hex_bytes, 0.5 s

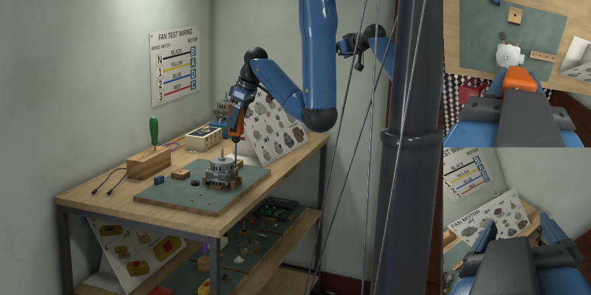R 425 309 2237, -43 42 80, 88 0 47, 94. L 45 481 1898, -28 95 13, 43 0 90, 46. Base. Camera 713, 0 29 96, 100 0 0

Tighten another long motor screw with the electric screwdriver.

8008008008008008000008008008008008008009D4800800800
